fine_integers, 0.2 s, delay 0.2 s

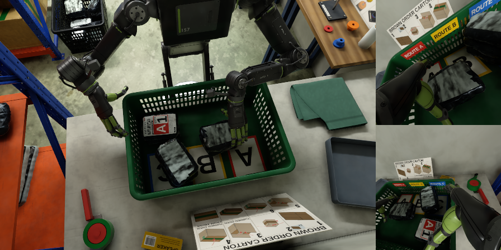R 412 -306 329, -2 72 -70, 98 -13 -16, 96, tips 16 -37 106, 21 130 107, 4 131 108, -13 131 104, -31 124 85. L 463 62 138, -2 -12 -99, -100 -6 3, 96, tips 15 34 108, 21 -127 108, 4 -128 110, -13 -129 106, -30 -124 85. Base. Camera 835 -171 1087, -40 7 -91, 18 98 -1
41222,-30598,32852,-18848,-15445,-6247,9600,1554,-3680,10650,2104,12976,10700,379,13067,10823,-1269,13092,10423,-3071,12416,8452,46295,6221,13843,22115,-20759,1022,9600,1516,3431,10825,2098,-12747,10844,381,-12845,10993,-1268,-12887,10607,-3018,-12366,8516,0,0,0

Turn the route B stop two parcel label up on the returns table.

41214,-30599,32875,-18855,-15449,-6232,9600,1557,-3682,10648,2098,12984,10741,384,13079,10818,-1263,13023,10465,-3098,12467,8364,46355,5226,10615,22121,-20754,1046,9600,1541,3410,10736,2094,-12749,10840,382,-12891,10991,-1271,-12886,10612,-3045,-12344,8440,12,0,0
